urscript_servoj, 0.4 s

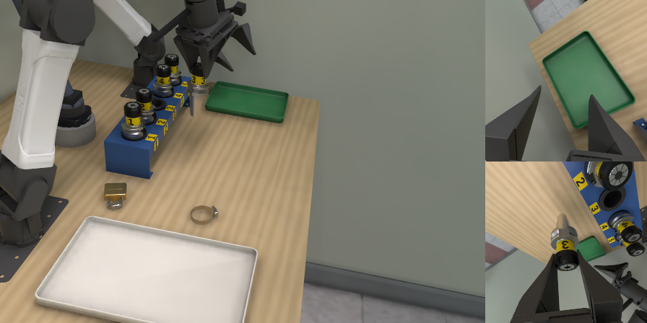R joints 59 20 65 74 88 -6, 266 38 186, 16 31 -94, -91 42 -1, 33. L joints -20 -43 150 39 75 120, 312 305 109, 60 -6 -80, -58 -72 -38, 75. Camera 465 -807 585, -9 81 -58, 98 17 10
servoj([1.0236, 0.3559, 1.1425, 1.2908, 1.5429, -0.1054]) # right
rq_move(142) # right
servoj([-0.3489, -0.7481, 2.6109, 0.6823, 1.3068, 2.0940]) # left
rq_move(0) # left

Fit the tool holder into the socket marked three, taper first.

servoj([1.2116, 0.2441, 1.2455, 1.2207, 1.5939, 0.0087]) # right
rq_move(176) # right
